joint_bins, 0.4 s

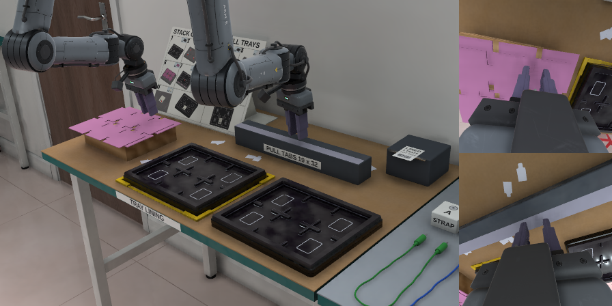R joints -3 3 -18 90 8 -82 22, 415 -156 93, 9 -2 -100, -20 -98 0, 28. L joints -32 -8 17 114 -18 -69 -1, 268 299 102, 21 0 -98, 0 -100 0, 24. Torso joints 652. Base. Camera -727 -1087 732, 62 66 -42, 70 -71 -7

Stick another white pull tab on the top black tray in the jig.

168 117 138 75 128 144 130 77 128 128 128 128 128 128 128 64 128 128 128 128
